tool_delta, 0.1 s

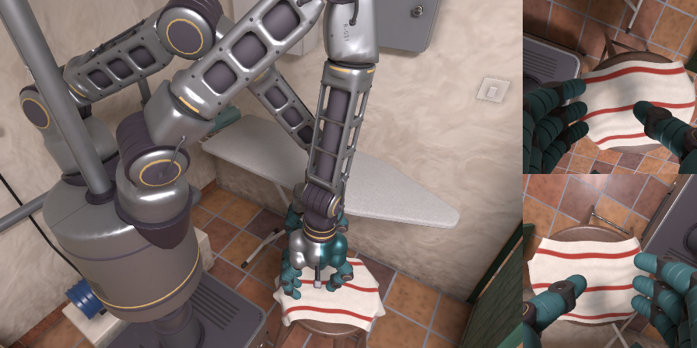R 113 850 521, 0 100 0, -99 0 13, 69, tips 0 -50 232, 37 47 234, 0 47 234, -37 47 234. L 138 853 705, -1 100 0, 96 0 -26, 69, tips 0 50 232, 37 -47 234, 0 -47 234, -37 -47 234. Camera 1747, -3 64 77, 100 5 0

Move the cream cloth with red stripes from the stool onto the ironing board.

R499507542500500500501t500500500i500501501m500501501r500501501 L495494542500500500501t500500500i500499500m500499500r500499500
